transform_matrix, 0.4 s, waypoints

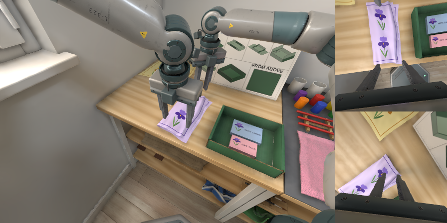R 626 -253 71, -1 1 -100, 8 -100 -1, 35. L 441 -100 95, 11 -10 -99, -63 -78 1, 75. Base. Head -10 45. Camera 135 -16 446, 69 -12 -71, -17 -98 0
right matrix: 0.997 0.080 -0.012 0.626 0.080 -0.997 0.009 -0.253 -0.011 -0.010 -1.000 0.071; gripper: 0.035
left matrix: 0.771 -0.627 0.110 0.441 -0.620 -0.779 -0.097 -0.100 0.146 0.006 -0.989 0.095; gripper: 0.075
base: 0.000 0.000 0.000
head: -0.174 0.784

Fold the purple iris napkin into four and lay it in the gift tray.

right matrix: 0.898 0.440 -0.009 0.630 0.440 -0.898 0.006 -0.246 -0.005 -0.009 -1.000 0.071
left matrix: 0.757 -0.628 0.182 0.447 -0.609 -0.778 -0.152 -0.071 0.237 0.004 -0.972 0.102; gripper: 0.090
